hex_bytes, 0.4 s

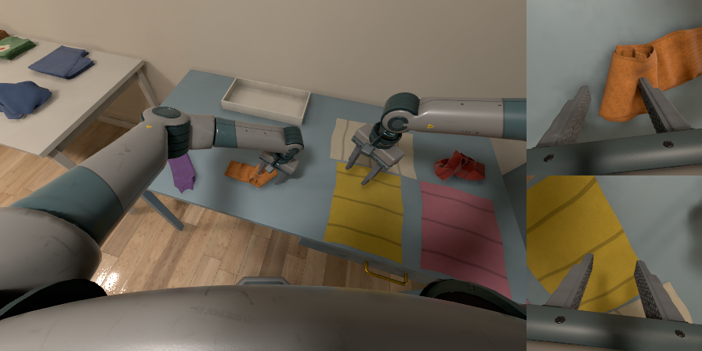R 311 595 377, 0 100 1, -54 -1 84, 60. L 21 737 453, -23 97 11, -86 -26 44, 71. Base. Head 0 58. Camera 1583, 0 85 53, 100 0 0

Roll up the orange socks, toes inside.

80080080080080080087F8067F6808800800800730800800800800800
